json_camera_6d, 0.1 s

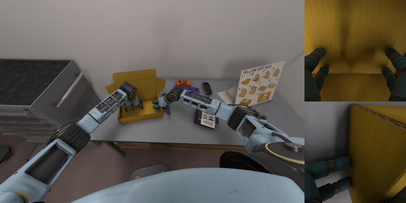R 43 38 739, -39 37 84, -91 0 -42, 5, tips 19 -11 105, 19 10 107, -19 10 110, -19 -11 108. L -130 38 726, -3 44 90, -99 13 -10, 96, tips 19 56 131, 19 -56 131, -19 -56 131, -19 56 131. Base. Head -12 53. Camera 622, 0 -60 -80
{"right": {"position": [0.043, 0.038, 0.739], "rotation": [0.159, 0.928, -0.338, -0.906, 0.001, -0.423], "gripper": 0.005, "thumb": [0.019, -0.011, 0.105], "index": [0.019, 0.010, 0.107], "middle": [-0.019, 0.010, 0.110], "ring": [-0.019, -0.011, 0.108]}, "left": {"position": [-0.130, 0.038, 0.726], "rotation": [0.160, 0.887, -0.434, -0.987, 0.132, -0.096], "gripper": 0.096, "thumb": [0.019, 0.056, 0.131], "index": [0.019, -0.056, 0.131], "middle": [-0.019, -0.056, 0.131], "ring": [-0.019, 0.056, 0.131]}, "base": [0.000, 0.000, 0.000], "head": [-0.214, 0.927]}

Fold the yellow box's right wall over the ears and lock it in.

{"right": {"position": [0.041, 0.040, 0.748], "rotation": [0.152, 0.944, -0.292, -0.883, -0.003, -0.469], "gripper": 0.000, "thumb": [0.019, -0.007, 0.104], "index": [0.019, 0.000, 0.100], "middle": [-0.019, -0.001, 0.097], "ring": [-0.019, 0.000, 0.099]}, "left": {"position": [-0.130, 0.045, 0.734], "rotation": [0.161, 0.888, -0.430, -0.987, 0.133, -0.095], "gripper": 0.082, "thumb": [0.019, 0.048, 0.132], "index": [0.019, -0.051, 0.133], "middle": [-0.019, -0.056, 0.131], "ring": [-0.019, 0.056, 0.131]}, "base": [0.000, 0.000, 0.000], "head": [-0.214, 0.926]}
